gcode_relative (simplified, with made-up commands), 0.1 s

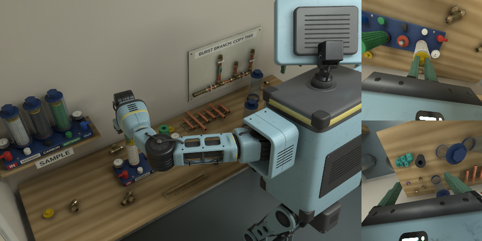R 402 -332 270, 0 1 -100, 0 100 1, 110. L 471 535 189, 0 1 -100, 0 100 1, 14. Base. Camera -504 877 1190, 64 -39 -67, -54 -84 -2

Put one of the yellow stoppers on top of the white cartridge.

T2 G91 G1 X0.0 Y0.0 Z0.0 A0.0 B0.0 C0.0 S0.0
